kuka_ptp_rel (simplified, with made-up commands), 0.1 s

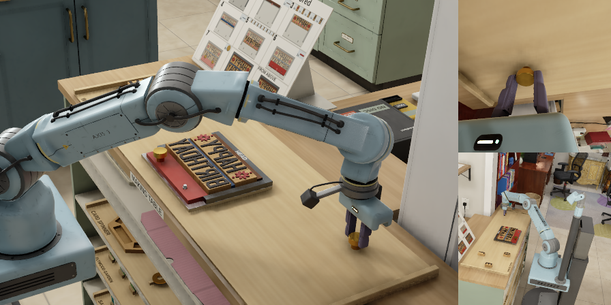R joints 47 54 14 52 -39 90 -62, 561 -448 34, -1 0 -100, 0 100 0, 28. Torso joints 396. Camera -199 -1320 860, 43 75 -51, 88 -48 3

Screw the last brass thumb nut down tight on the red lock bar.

PTP_REL {A1 -0.16, A2 -0.35, A3 -0.21, A4 -1.05, A5 -0.40, A6 1.71, A7 -0.94}
GRIP(0.0)
